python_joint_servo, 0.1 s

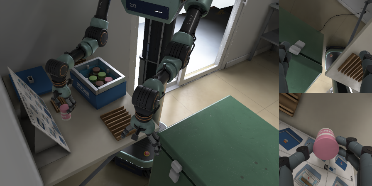R joints 28 -4 66 -3 -94 -92, 573 -207 984, 1 1 -100, -7 100 0, 39, tips 0 -29 145, 12 27 146, -12 28 146. L joints 50 0 48 0 -98 90, 657 238 1086, 0 0 -100, 0 -100 0, 126, tips 0 75 145, 12 -74 147, -12 -74 147. Torso joints 942. Base. Camera 1160 418 1806, -70 -28 -66, -43 90 7
right.servo_j([0.495, -0.061, 1.158, -0.049, -1.635, -1.613])
right.gripper.move(0.039)
right.move_thumb(0.000, -0.029, 0.145)
right.move_index(0.012, 0.027, 0.146)
right.move_middle(-0.012, 0.028, 0.146)
left.servo_j([0.878, 0.001, 0.829, 0.000, -1.706, 1.570])
left.gripper.move(0.126)
left.move_thumb(0.000, 0.075, 0.145)
left.move_index(0.012, -0.074, 0.147)
left.move_middle(-0.012, -0.074, 0.147)
torso.move(0.942)
base.move(0.000, 0.000, 0.000)

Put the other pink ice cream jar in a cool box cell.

right.servo_j([0.376, -0.030, 1.462, 0.000, -1.798, -1.663])
right.gripper.move(0.024)
right.move_thumb(0.000, -0.016, 0.141)
right.move_index(0.012, 0.018, 0.144)
right.move_middle(-0.012, 0.017, 0.144)
left.servo_j([0.877, 0.000, 0.830, -0.001, -1.706, 1.571])
